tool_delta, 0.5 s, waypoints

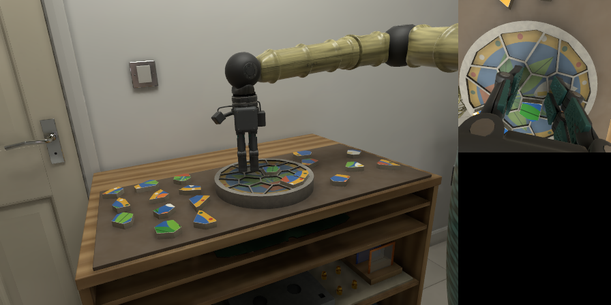R 31 262 740, 0 100 -1, 3 1 100, 46. Base. Camera 343, -2 30 95, 100 7 0

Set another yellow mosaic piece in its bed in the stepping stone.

R635482519499500529500 B500500500
